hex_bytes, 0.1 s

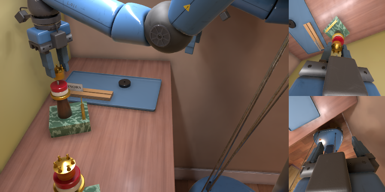R 181 415 900, -8 100 3, 38 0 93, 94. L -234 365 629, 0 100 0, -62 0 -78, 34. Camera 561, 0 58 81, 100 -1 0

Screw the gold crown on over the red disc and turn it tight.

8008008008008008000007F8816806800800800C44
